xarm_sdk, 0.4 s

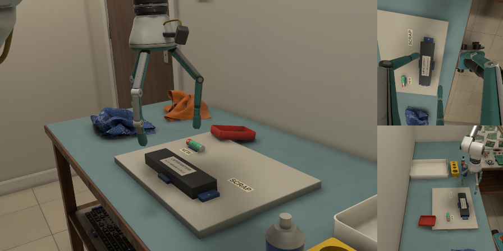R 385 -168 158, -1 -1 -100, -86 51 0, 124, tips 0 -68 200, 59 35 200, -59 35 200. Base. Camera 12 -708 372, 60 74 -31, 76 -65 -5
arm.set_servo_cartesian([384.6, -168.3, 158.1, 179.7, -0.6, -120.7])
arm.set_gripper_position(604)
arm.move_thumb(0.0, -68.3, 199.9)
arm.move_index(59.4, 34.6, 200.0)
arm.move_middle(-59.4, 34.6, 200.0)
base.move(0.0, 0.0, 0.0)

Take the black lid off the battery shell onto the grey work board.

arm.set_servo_cartesian([429.4, -105.6, 110.4, 180.1, 0.2, -101.0])
arm.set_gripper_position(607)
arm.move_thumb(0.0, -68.3, 199.4)
arm.move_index(59.7, 34.8, 200.0)
arm.move_middle(-59.7, 34.9, 200.0)
base.move(0.0, 0.1, 0.0)
